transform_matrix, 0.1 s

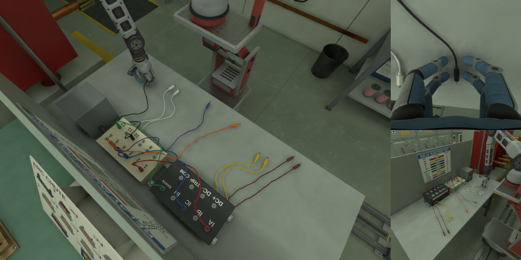R 478 -141 22, 1 0 -100, 21 -98 1, 27, tips 18 -21 146, 18 21 147, -18 21 147, -18 -21 146. Base. Camera 862 500 830, -36 -28 -89, -64 77 1
matrix: 0.978 0.207 0.005 0.478 0.207 -0.978 -0.004 -0.141 0.004 0.005 -1.000 0.022; gripper: 0.027; thumb: 0.018 -0.021 0.146; index: 0.018 0.021 0.147; middle: -0.018 0.021 0.147; ring: -0.018 -0.021 0.146
base: 0.000 0.000 0.000

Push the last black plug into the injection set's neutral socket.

matrix: 0.978 0.208 0.006 0.479 0.208 -0.978 -0.004 -0.141 0.005 0.006 -1.000 0.011; gripper: 0.011; thumb: 0.018 -0.017 0.145; index: 0.018 0.014 0.144; middle: -0.018 0.014 0.144; ring: -0.018 -0.014 0.144
